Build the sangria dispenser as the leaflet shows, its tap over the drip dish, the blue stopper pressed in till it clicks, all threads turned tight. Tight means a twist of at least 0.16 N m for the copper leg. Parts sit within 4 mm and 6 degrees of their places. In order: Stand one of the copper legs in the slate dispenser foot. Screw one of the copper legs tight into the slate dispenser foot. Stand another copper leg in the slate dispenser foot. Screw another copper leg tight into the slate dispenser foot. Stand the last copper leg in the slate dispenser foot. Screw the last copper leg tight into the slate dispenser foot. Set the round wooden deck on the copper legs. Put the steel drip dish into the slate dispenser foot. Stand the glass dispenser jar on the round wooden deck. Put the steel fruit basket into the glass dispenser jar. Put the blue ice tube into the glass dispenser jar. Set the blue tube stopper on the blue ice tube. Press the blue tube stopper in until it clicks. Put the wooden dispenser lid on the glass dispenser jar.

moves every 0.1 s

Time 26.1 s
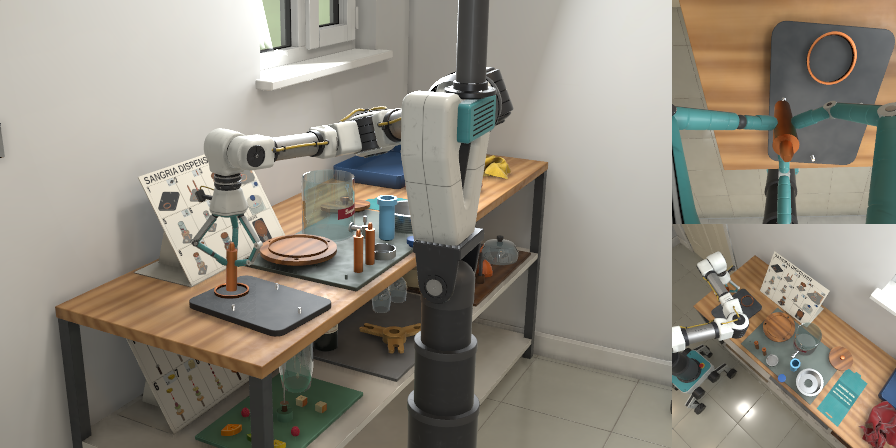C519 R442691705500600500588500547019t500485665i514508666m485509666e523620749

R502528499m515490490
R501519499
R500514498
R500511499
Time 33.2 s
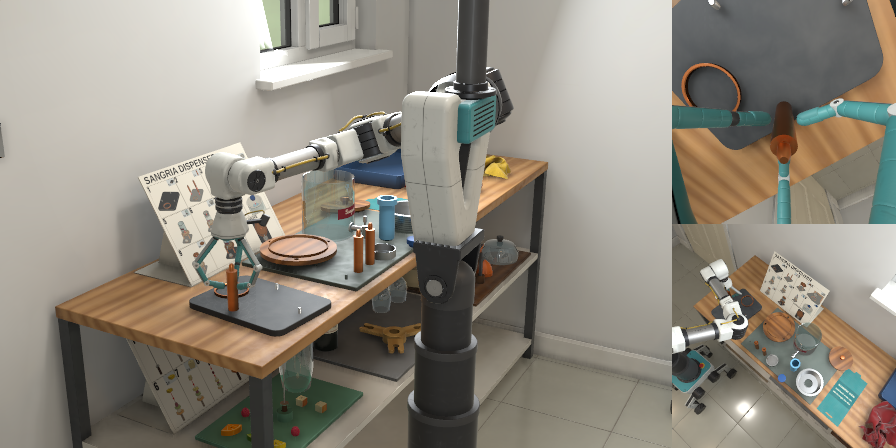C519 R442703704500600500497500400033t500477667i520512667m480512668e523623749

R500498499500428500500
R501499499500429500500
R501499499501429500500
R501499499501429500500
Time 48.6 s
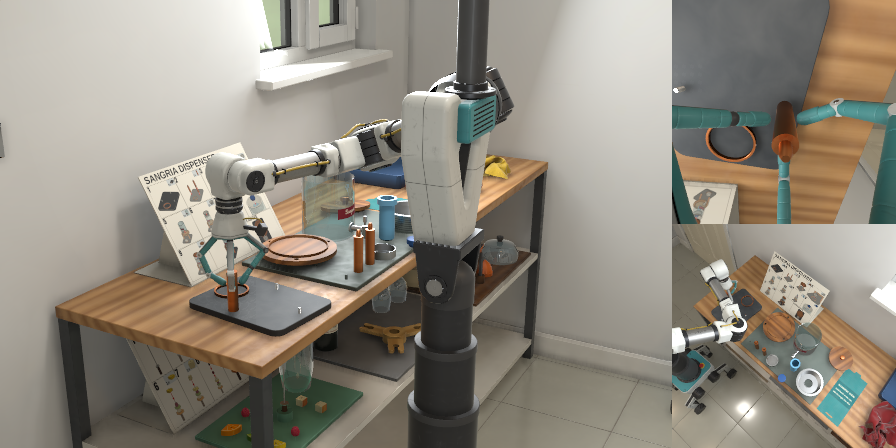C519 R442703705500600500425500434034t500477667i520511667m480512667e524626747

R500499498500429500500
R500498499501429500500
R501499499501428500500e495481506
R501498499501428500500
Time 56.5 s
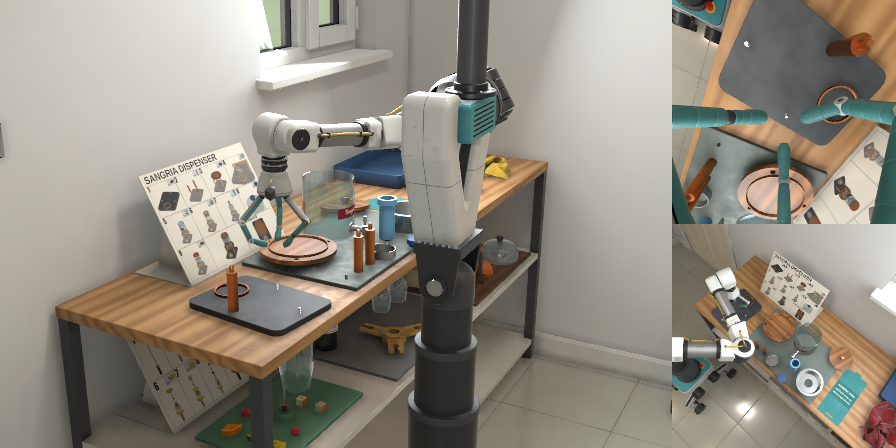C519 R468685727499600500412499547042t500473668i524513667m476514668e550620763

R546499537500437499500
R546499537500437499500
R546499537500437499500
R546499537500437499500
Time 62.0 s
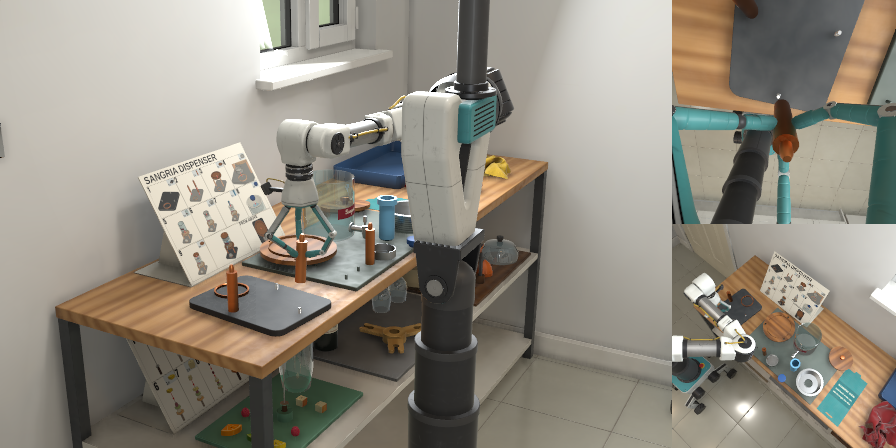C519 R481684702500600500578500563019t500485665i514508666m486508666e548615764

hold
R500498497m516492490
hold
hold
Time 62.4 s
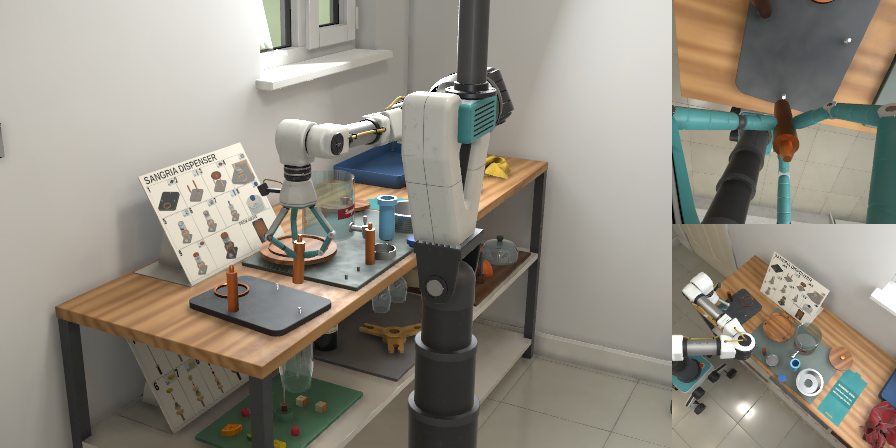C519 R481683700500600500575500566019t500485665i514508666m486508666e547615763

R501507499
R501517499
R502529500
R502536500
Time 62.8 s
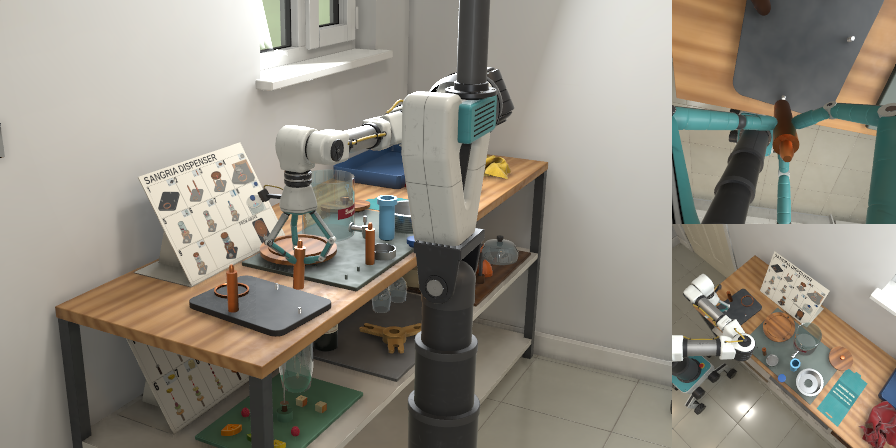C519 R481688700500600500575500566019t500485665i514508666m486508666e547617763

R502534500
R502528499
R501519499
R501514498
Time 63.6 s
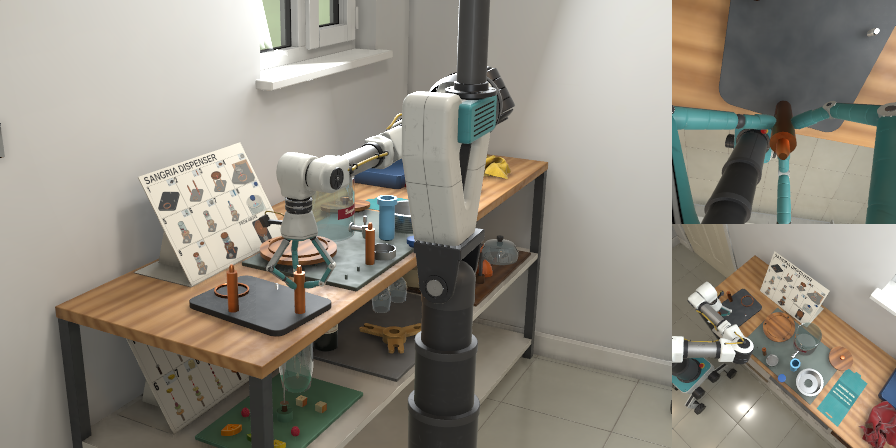C519 R481702700500600500575500566019t500484666i514508666m486508665e549623761

hold
R501501499500522500500
R501501499500543500500
R501501499500561500500
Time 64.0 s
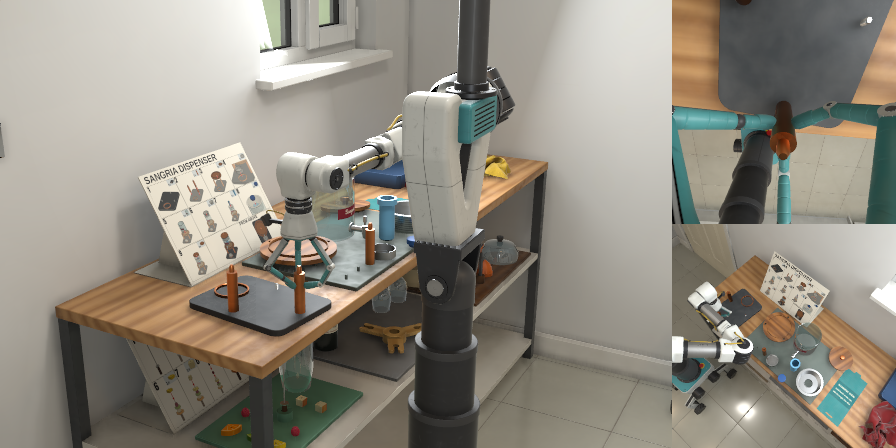C519 R481702700500600500586500551019t500484666i514508666m486508665e549624761

R501501499500567500500
R500501499500569500500
R500501499500570500500
R500501499500570500500
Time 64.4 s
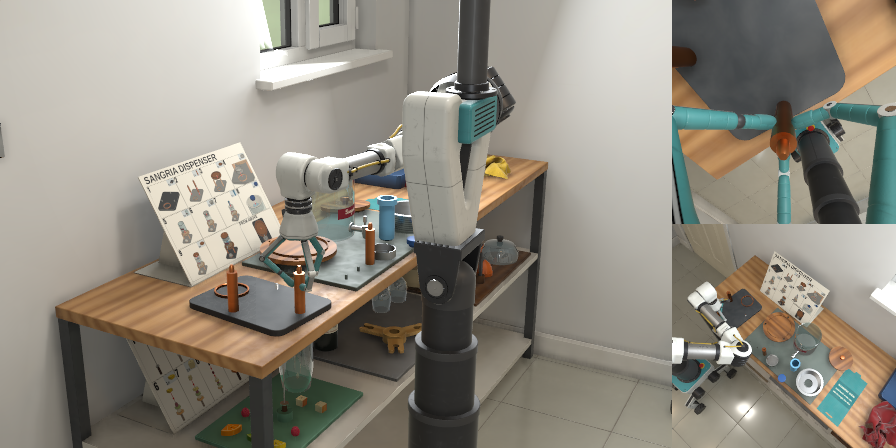C519 R481702700500600500598500478019t500484666i514508666m486508665e551630758

R500501499500570500500
R500501499500569500500
R500501499500569500500
R500501499500570500500
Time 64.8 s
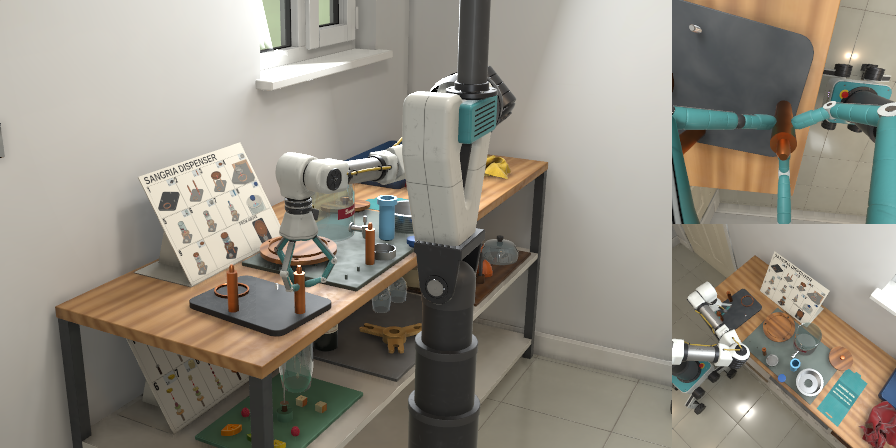C519 R481702700500600500553500415019t500484666i514508666m486508665e553636755

R500501499500570500500
R500501499500570500500
R500501499500569500500
R501501499500570500500t500512494i486492492m515491492e505512492
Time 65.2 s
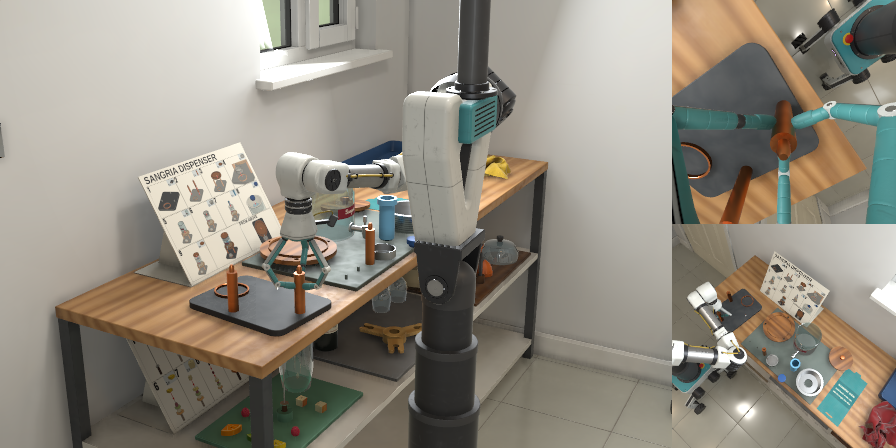C519 R481702700499600500478499403019t500484666i514508666m486508665e555642751

R501501499500570499500e504509494
R501501499500570499500e502501499
R501501499500569499500e502501499
R501501499500569500500e502498502
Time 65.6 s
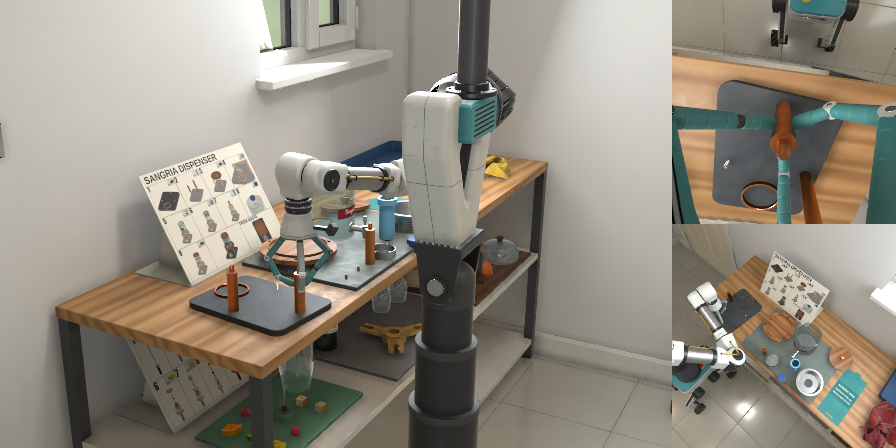C519 R481702700500600500415500447019t500484666i513508666m486508665e556644750

R501501499500569500500e502501500
R501501499500570500500e502499501
R501501499500570500500e502498502
R501501499500570500500e502499501
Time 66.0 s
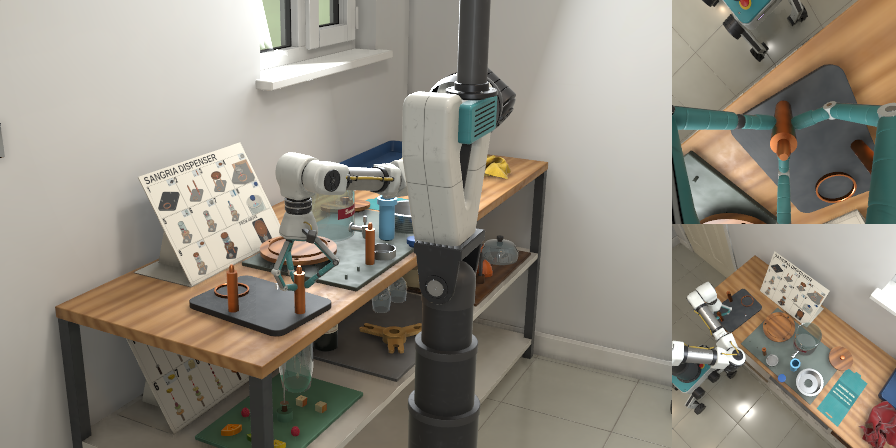C519 R481702700499600500403499523019t500484666i513508666m486508665e556644750

R501501499500569500500e502499501
R501501499499569500500e503502498
R501501499499568500500e503500500
R501501498499561500500e502499501
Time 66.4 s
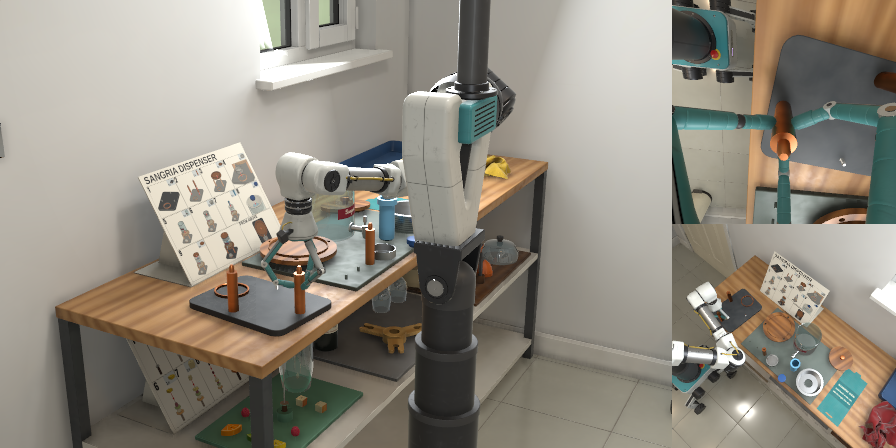C519 R481702700499600500439499579019t500484666i513508666m486508665e556645750

R501501498500550500500
R501501498500533499500
hold
hold
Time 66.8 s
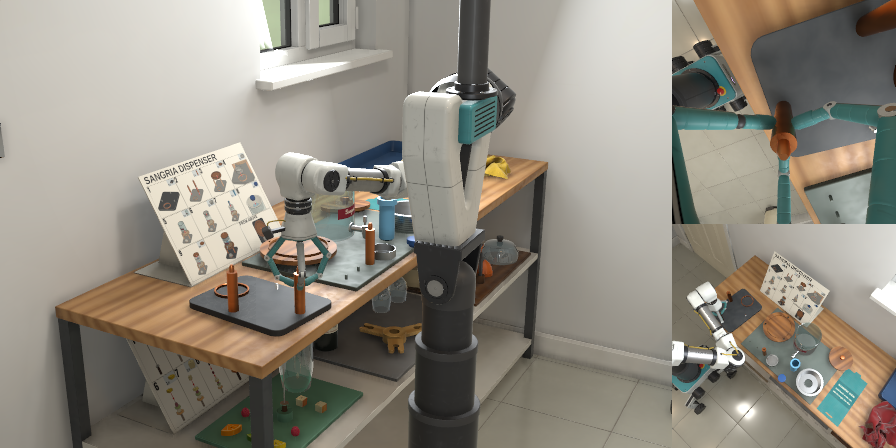C519 R481702700500600500489500599019t500484666i513508666m486508665e556646749

R501501498500502500500
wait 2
Rt500506497i493495497m508495497
Rt500499500i499500500m501500500
Ri501500500m499500500
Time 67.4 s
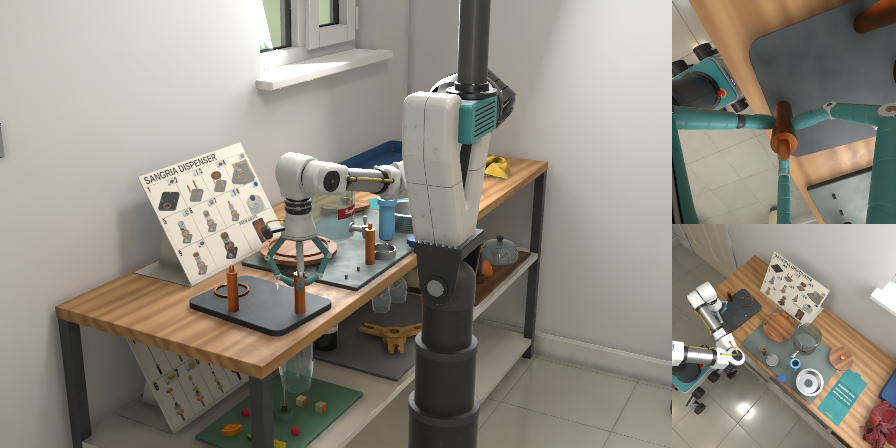C519 R481702700500600500491500600020t500484666i514508666m486508666e556646749

Rt500498500i501501500m499501500
Rt500498500i501501500m499501500
Rt500497500i502501500m498501500
Rt500497500i503502500m497502500
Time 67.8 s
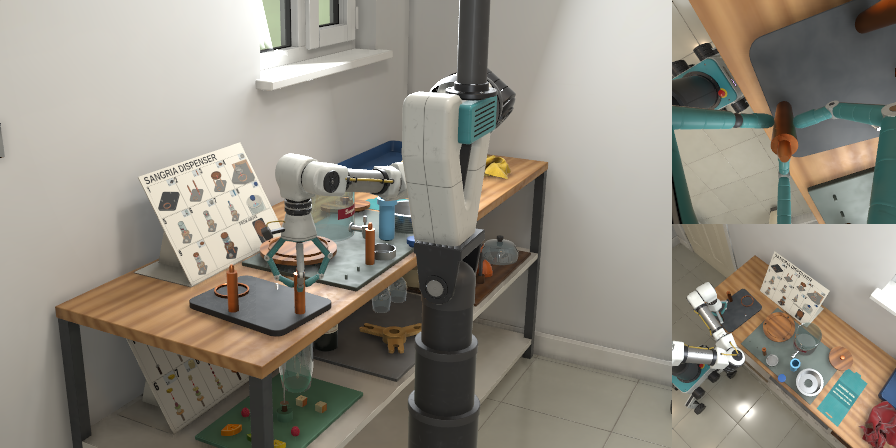C519 R481703700500600500491500600025t500481666i516510666m484509666e556646749

hold
R500499499t500498501i503501501m498501501
hold
R500499499500488500500m499501501
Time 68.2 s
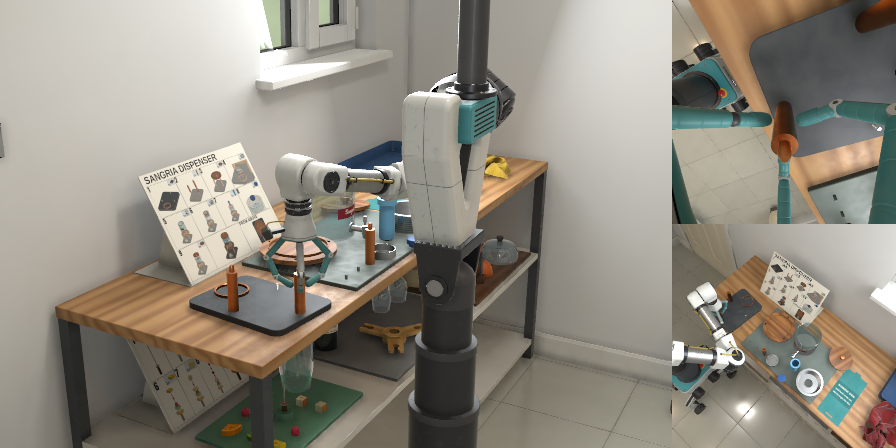C519 R481703700500600500491500600032t500478667i519511667m481511667e556646749

R500499499500466500500
R501499499500446500500t500499501m499500501
R501499499500434500500e496476516
R500499499500430500500
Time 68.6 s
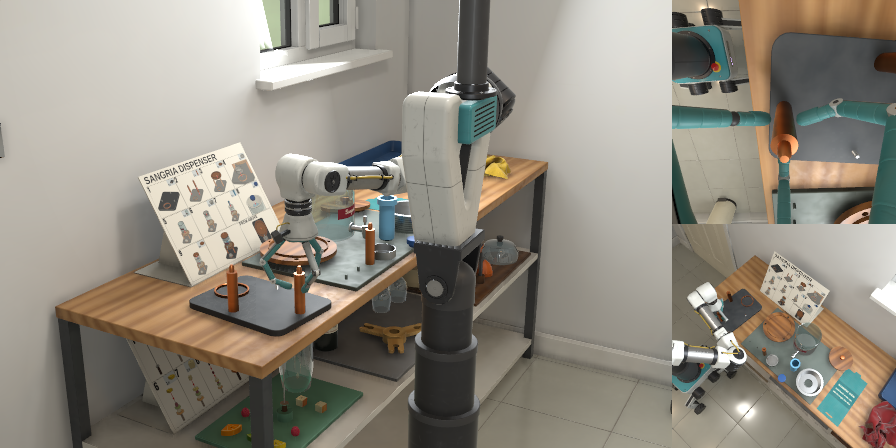C519 R481703700500600500445500584033t500477668i520511667m480511668e555642752

R500499499500429500500
R500499499500428500500
R501499499500428500500
R500499498500428500500
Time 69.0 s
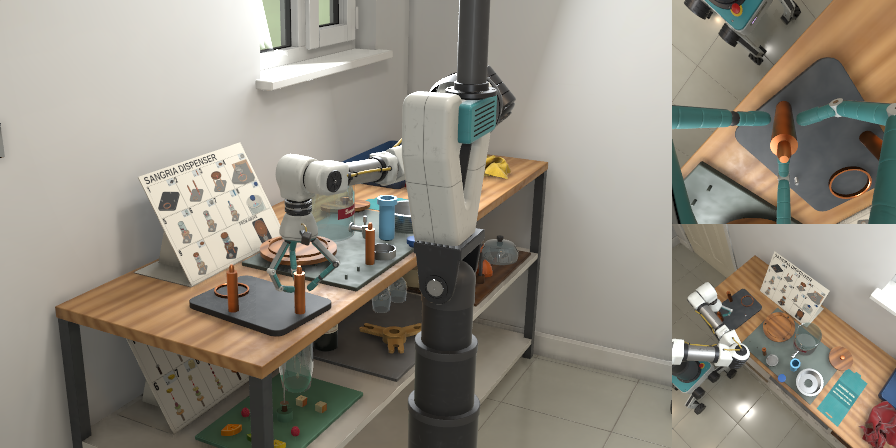C519 R481703700499600500401499517033t500477668i520511667m480511668e553635756

R501499499500429499500e494478511
R500499499500429499500
R500498499500429500500
R501499498500429500500
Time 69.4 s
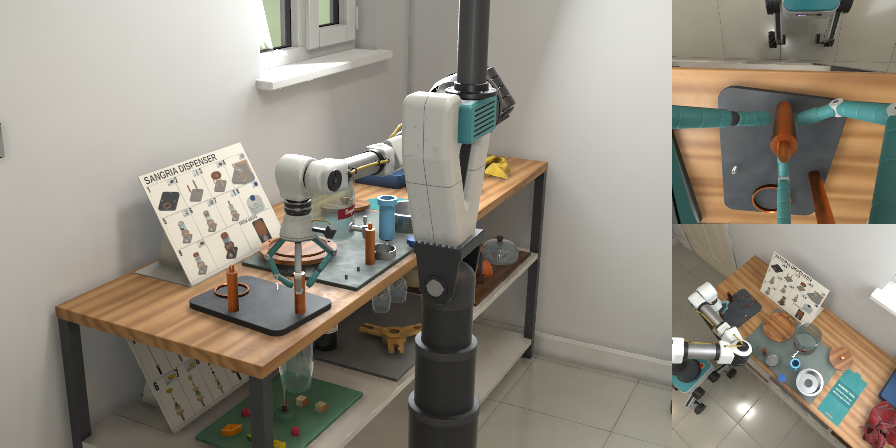C519 R481703700500600500420500440033t500477668i520511667m480511668e550628759

R501499498500428500500
R500499499500428500500
R500499499500428500500e495480507
R500499499500429500500
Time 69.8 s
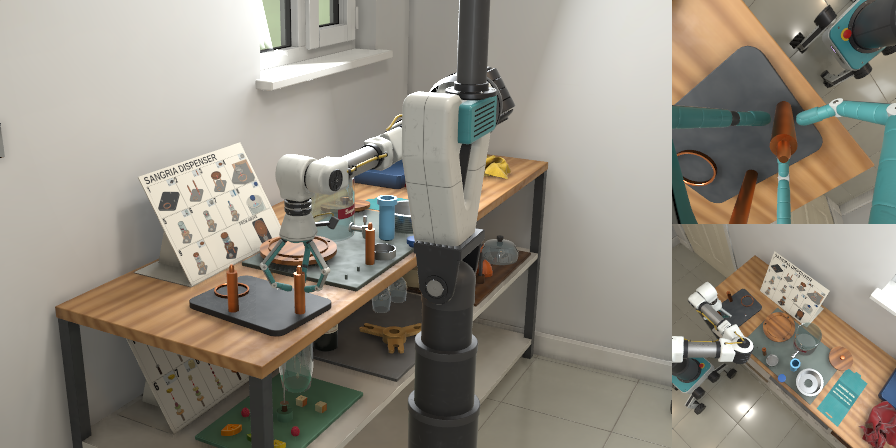C519 R481703700500600500480500402033t500477668i520511667m480511668e548623761

R501498499500429500500
R501499499500429500500
R501499499500428500500
R500499499500428500500
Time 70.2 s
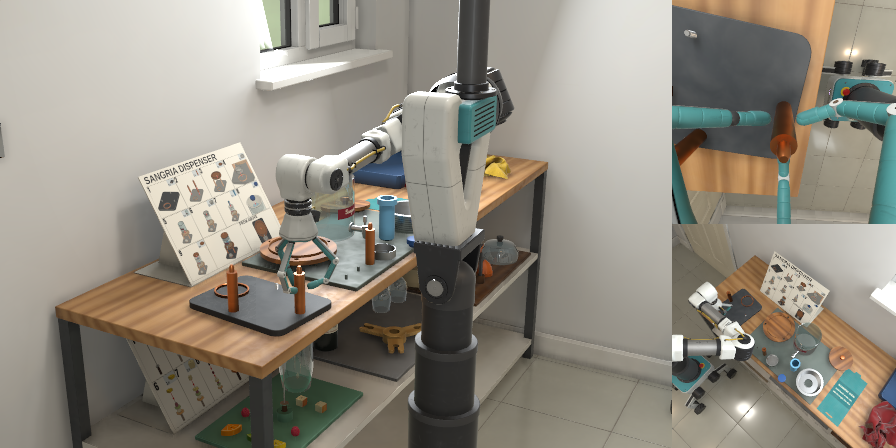C519 R481703700500600500565500424033t500477668i520511667m480511668e546617763

R500499498500428500500
R500499499500434500500e495482504
R500499498500442500500
R500498499500458500500
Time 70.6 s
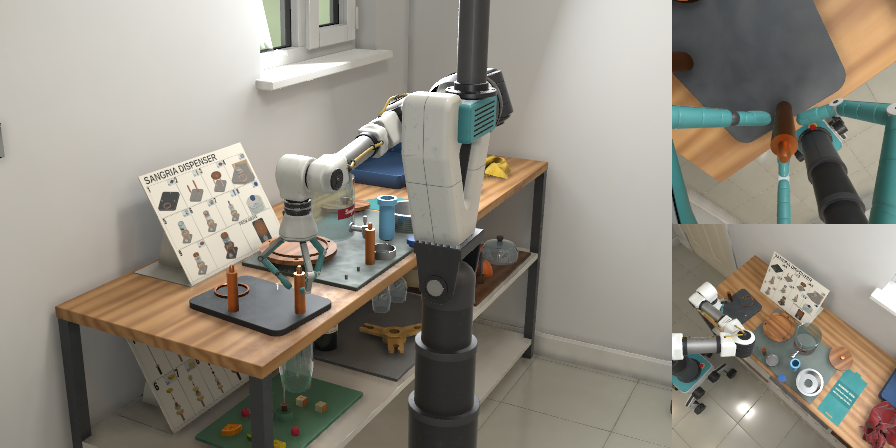C519 R481703700500600500600500491033t500477668i520511667m480511668e544612763

R500498498500475500500
R501499499
hold
hold
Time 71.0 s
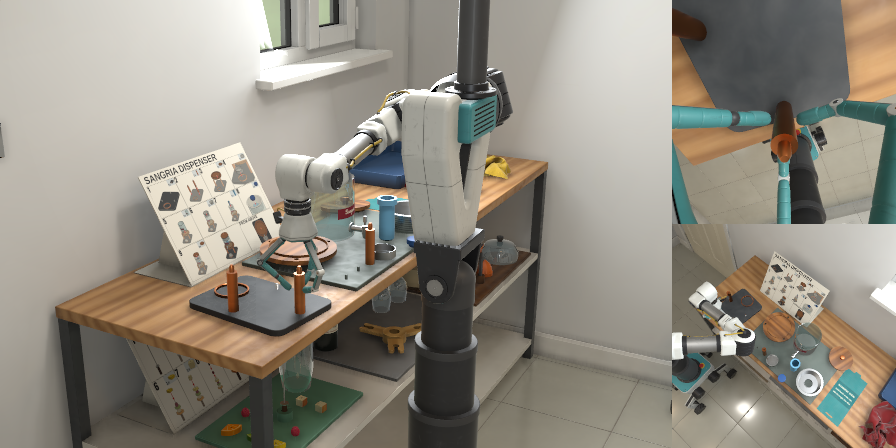C519 R481703700500600500599500513033t500477668i520511667m480511668e543610764

hold
Rt500503500i498499501m503499500
Rt500505500i496498501m505498500
Rt500505500i496498500m505498500
Rt500505500i495497500m504497500
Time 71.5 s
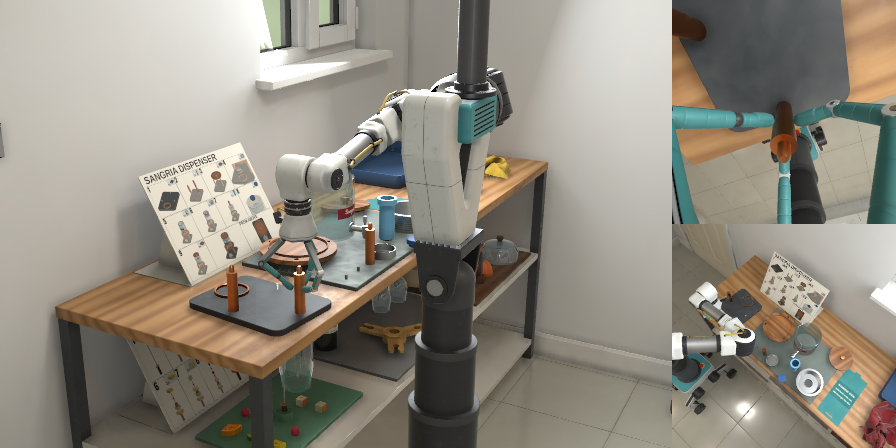C519 R481703700500600500599500513024t500481668i516509668m484509668e543610764

Rt500502499i498499499m502499499
Rt500508495i491495495m509495495
Rt500513491i486492490m515491490
Rt500514491i484491489m517490489
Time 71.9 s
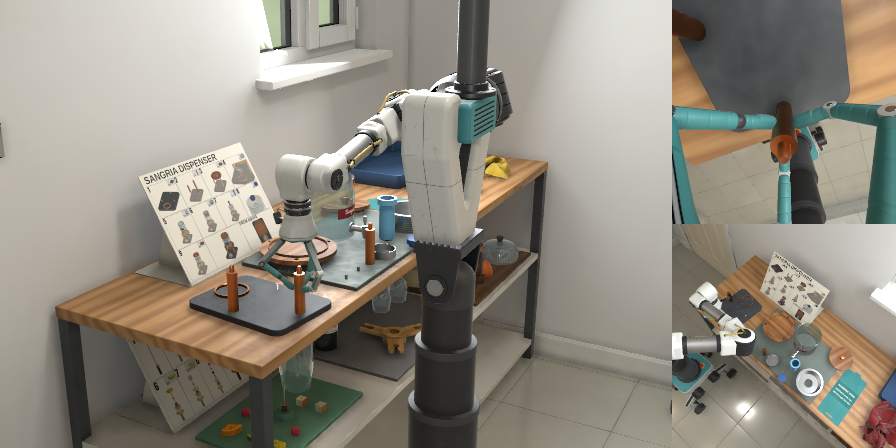C519 R481703700501600500599499513019t500484666i514508666m486508667e543611764

R500498499500504501500i484491490
R500498499500523501500
R500498499500545501500t500514492i483490489m517490489
R500498499500561500500m517489489
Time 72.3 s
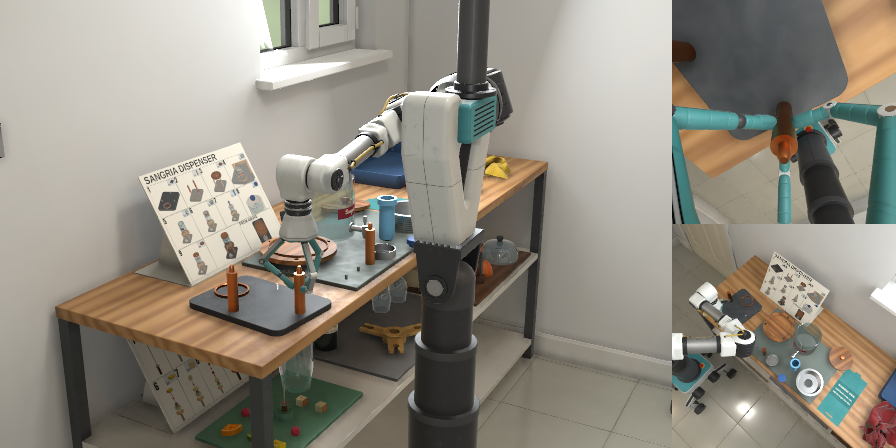C519 R481703700500600500599500483019t500485666i514508666m486509666e544612763

R501498499501569500500i482490489m518489489
R500498499501571500500
R500498499501572500500
R500498499500571500500
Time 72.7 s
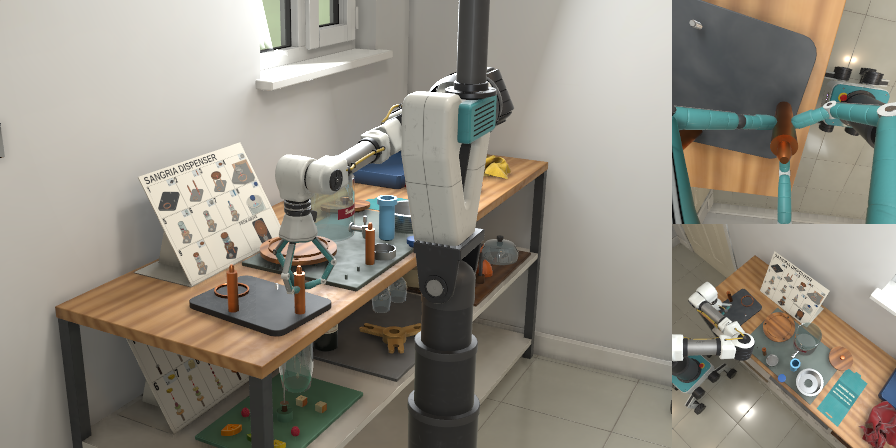C519 R481703700500600500556500417019t500485666i514508666m486509666e546618762

R500498499500571501500e509513498
R501498499500571501500
R501498499501572500500
R500498499500572500500
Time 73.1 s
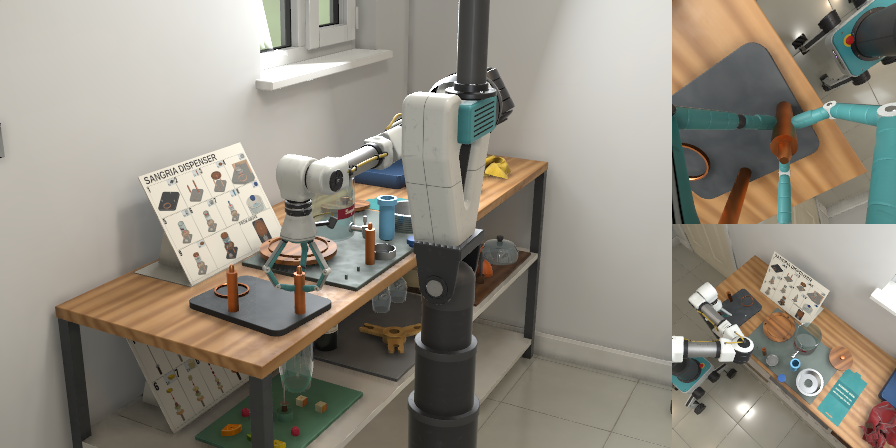C519 R481703700500600500488500401019t500485666i514508666m486509667e549623761

R500498499500572500500
R500498499500572500500
R501498499500572500500e507514494
R500498499500571500500
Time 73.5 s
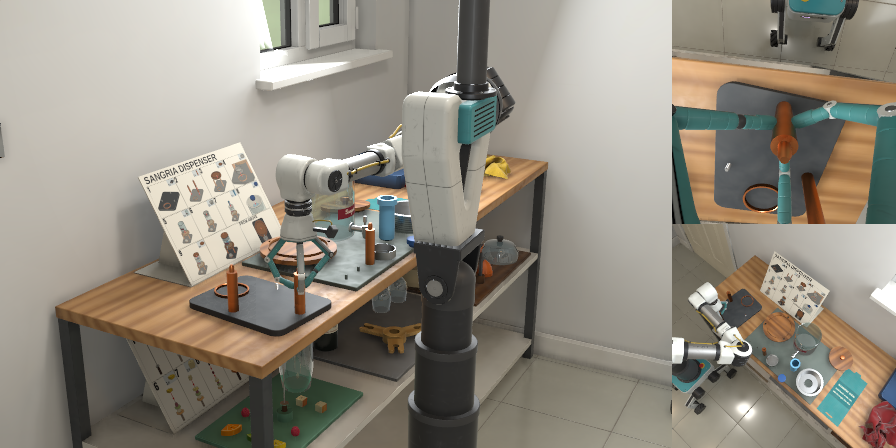C519 R481703700500600500414500450019t500485666i514508666m487509667e551629759

R500498499501571500500
R500498499500571500500
R500498499500572500500t500513493i482491489m517489489
R501498499500572500500
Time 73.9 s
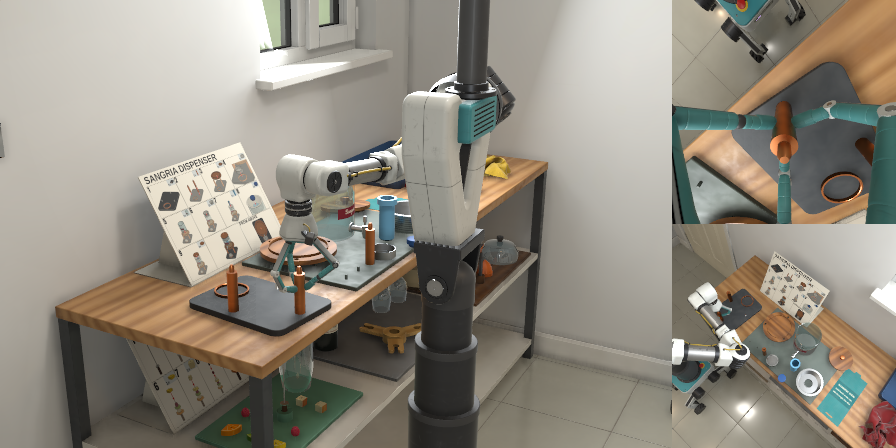C519 R481703700499600500402499518019t500485666i514508666m487508667e553635756

R501498499500572500500e507517490
R500498499500572499500
R500498499500570500500
R500498498500562500500
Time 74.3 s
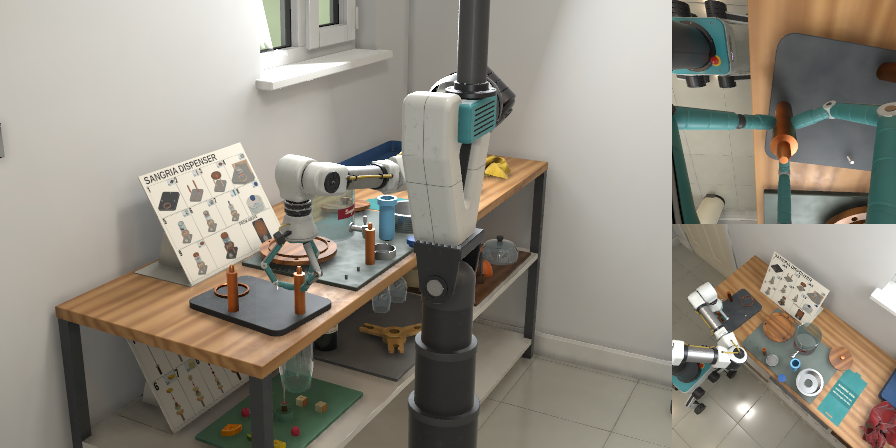C519 R481703700500600500454500589019t500484666i514508666m487508667e555641752

R501498499500551500500
R501498499500533500500
R501498499500517500500
hold
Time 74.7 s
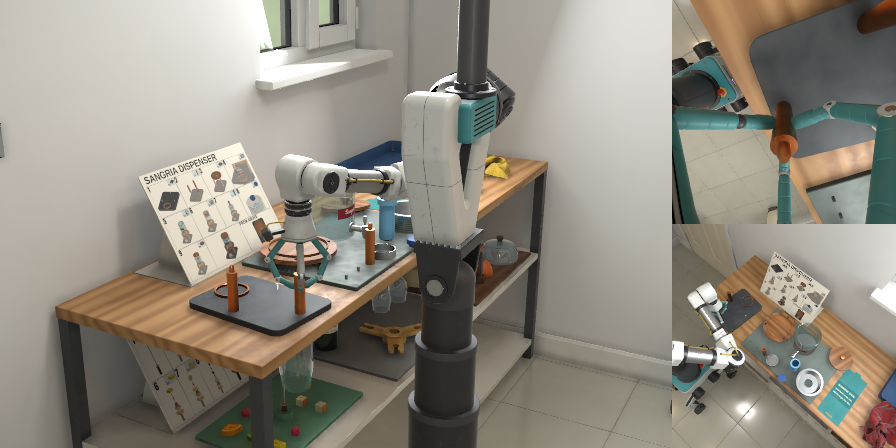C519 R481703700500600500490500599019t500484666i514508666m487508667e556646749

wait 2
Rt500510495i486494492m513492492
Rt500503499i495498498m505497498
Rt500499500i500500501m500500501
R500498499t500499500i501501500m499501500
Rt500499499i501501499m498501499
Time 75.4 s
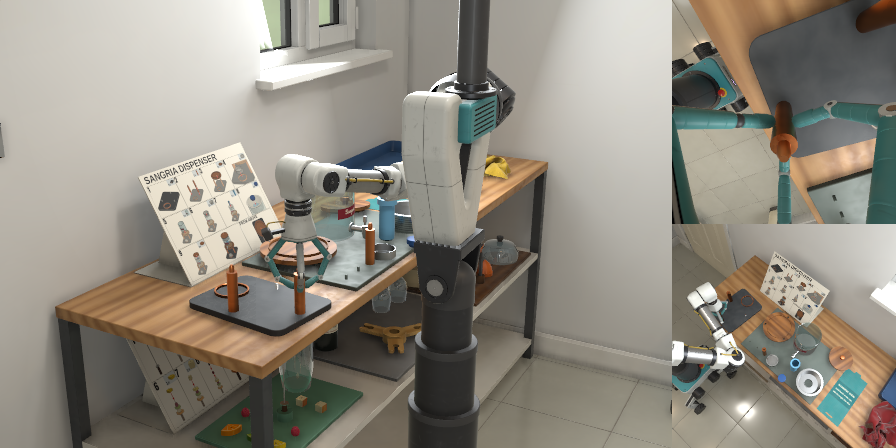C519 R481703700500600500490500600023t500482667i516509667m485509667e556646749

Rt500498499i502501499m498501499
Rt500495500i504502500m495503500
Rt500495501i504502501
Rt500497501
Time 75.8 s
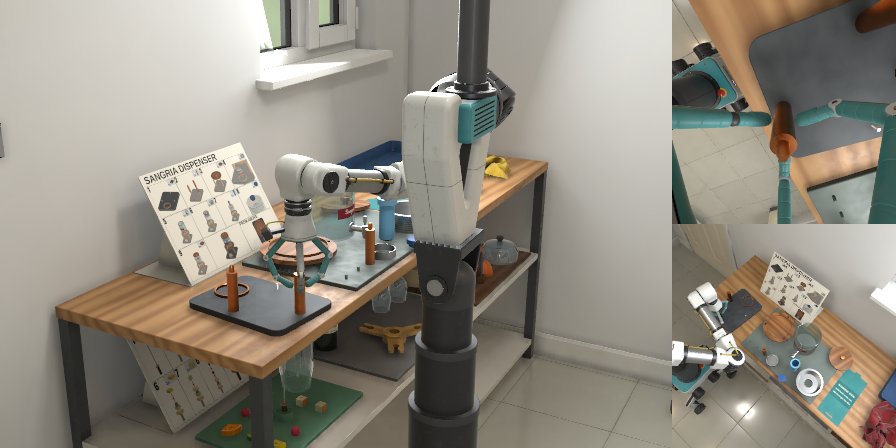C519 R481703700500600500490500600033t500477667i520511667m480512667e556646749

Ri501501500m499500500
R501499498500497500500
R501499498500478500500e499489508
R501499498500456500500
R500499499500438500500
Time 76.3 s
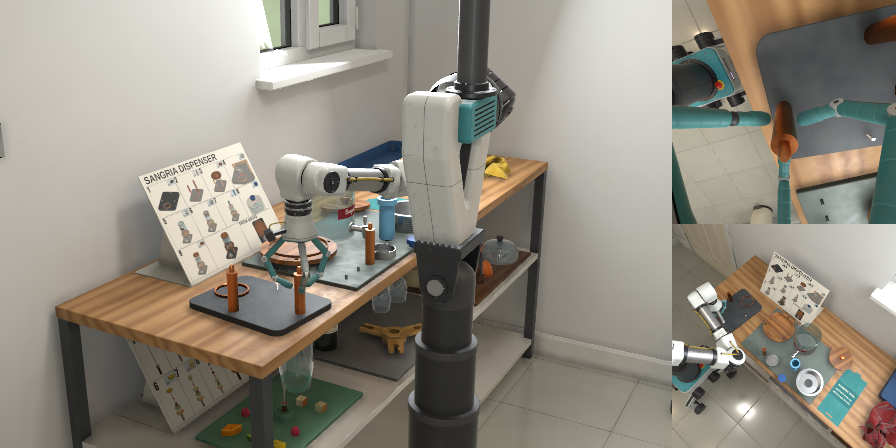C519 R481703700500600500471500596034t500477667i520511667m480512667e556644750

R500499499500431500500
R500498499500429500500
R501499499500429500500
R501499499500429500500e495477513
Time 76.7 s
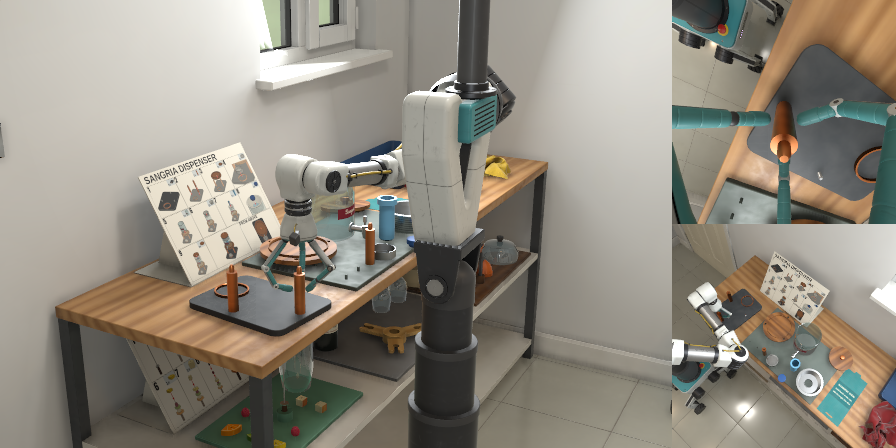C519 R481703700500600500411500546034t500477667i520511667m480512667e554637755

R500499499500429500500
R500498499500429500500
R500499499500428499500
R500499498500428500500
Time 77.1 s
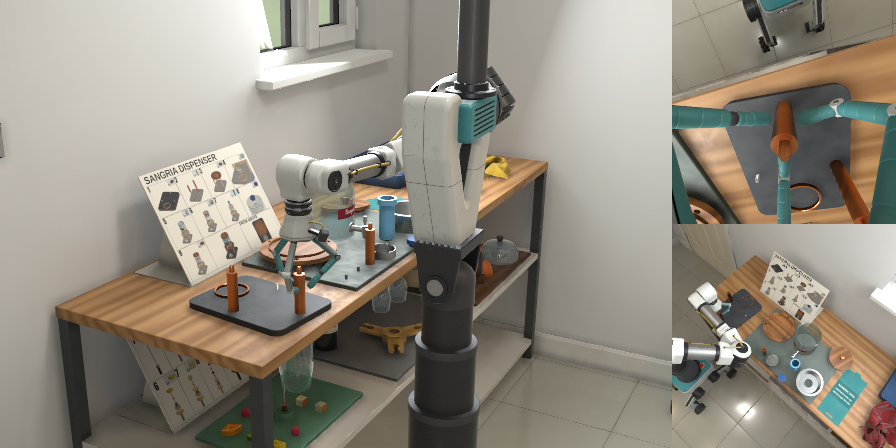C519 R481703700500600500406500467034t500477667i520511667m480512667e551630758

R500499498500428500500
R500499498500429500500
R501499499500429500500e495480508
R501499499500429500500
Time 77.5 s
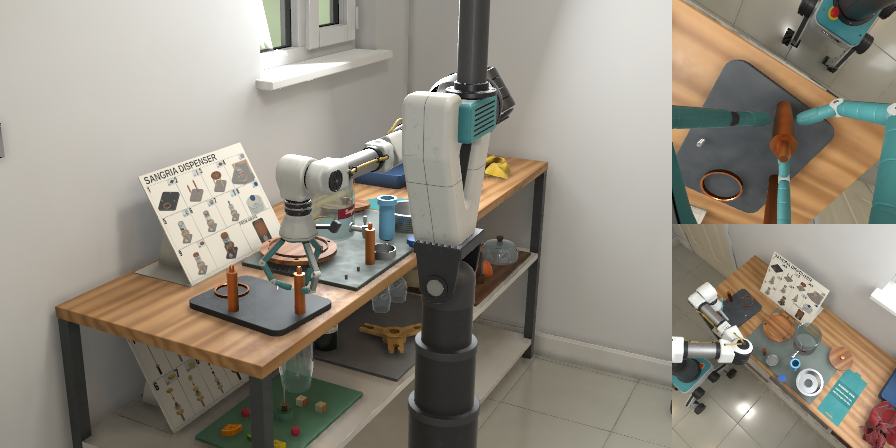C519 R481703700500600500460500408034t500477667i520511667m480512667e549625760

R501498499500428500500
R501498499500428500500
R500499499501428500500
R500499499501429500500
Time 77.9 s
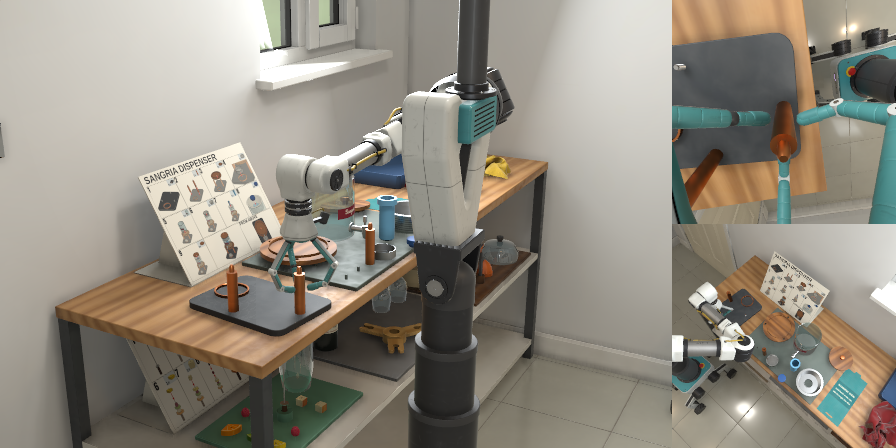C519 R481703700500600500540500408034t500477667i520511667m480512667e547619762

R500499499500429500500
R500499499500429500500e495480505
R501499499500430500500
R500499499500437500500
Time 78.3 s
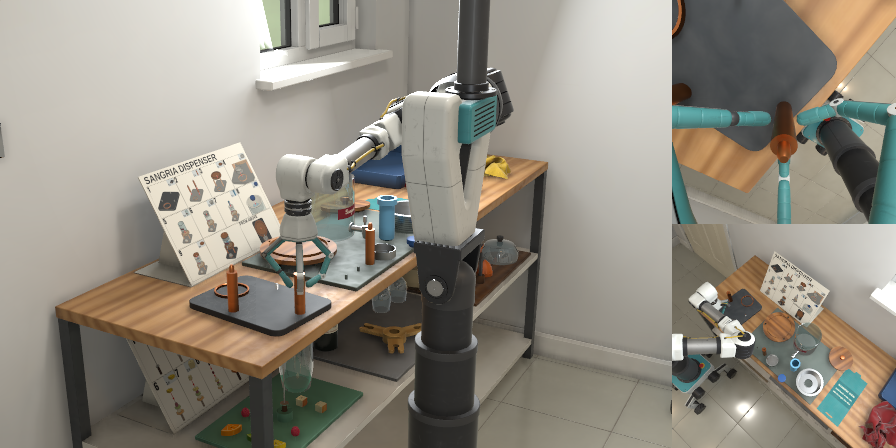C519 R481703700500600500594500466034t500477667i520511667m480512667e545613763

R501499498500448500500
R500498498500467500500
R501499499500483500500
hold
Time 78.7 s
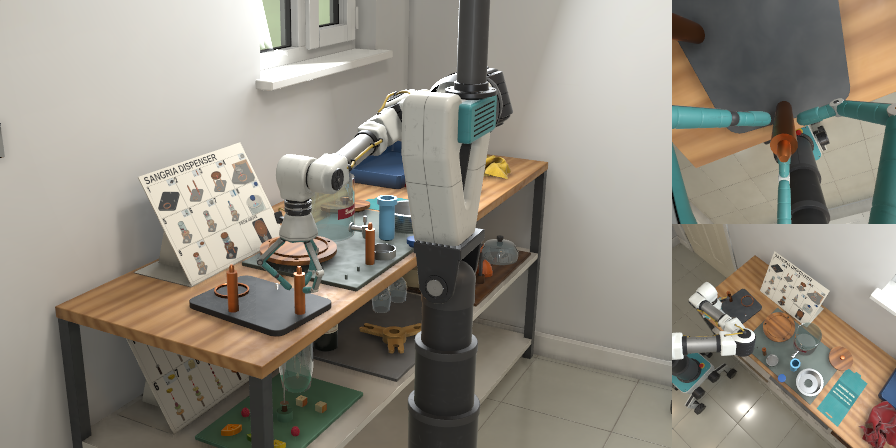C519 R481703700500600500599500512034t500477667i520511667m480512667e543610764

hold
hold
hold
Rt500505500i496498500m504498500
hold
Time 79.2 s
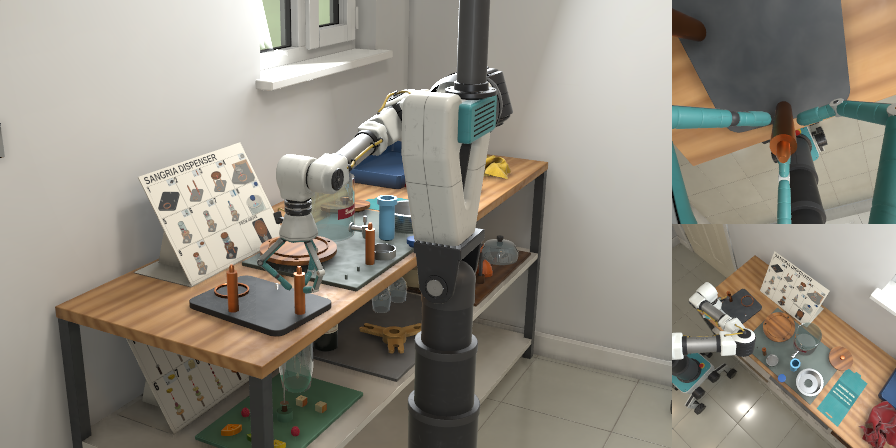C519 R481703700500600500599500513031t500478667i519511667m481511667e543610764

Rt500505500i496498500m504498500
Rt500505500i496498500m504497500
Ri496498500m504497500
Rt500503498i497498498m503498498
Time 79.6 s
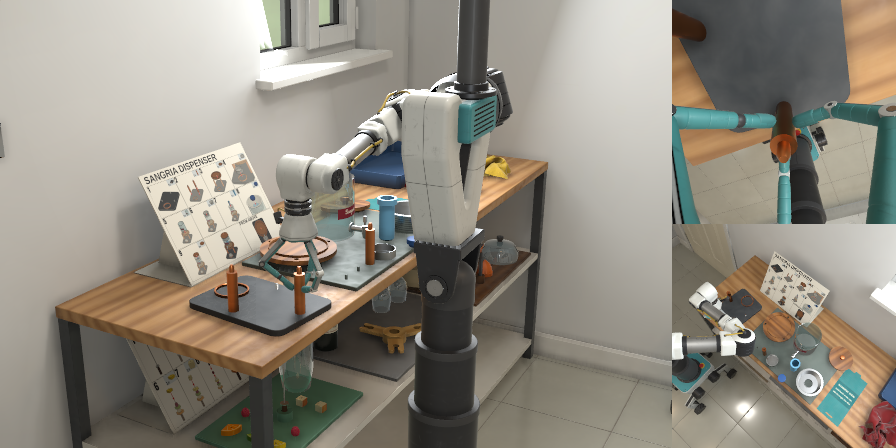C519 R481703700500600500599500513021t500483668i514509668m485509668e543610764

Rt500509493i490494493m510494493
Rt500515490i483490489m517490489
R500498498500512500500t500516490i483490489m518490488
R500498498500534500500i482489489m519489489
